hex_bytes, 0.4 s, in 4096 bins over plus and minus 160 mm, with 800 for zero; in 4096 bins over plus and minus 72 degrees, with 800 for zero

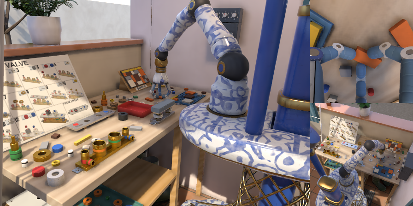R 42 405 1285, 1 100 0, -90 1 45, 24, tips 0 -19 131, 18 9 132, -18 10 132. Base. Camera 1193, 1 32 95, 100 -3 0

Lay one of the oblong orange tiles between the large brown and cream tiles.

7715B761A7FF7FE83DEF8800800800800800800800800800800800800
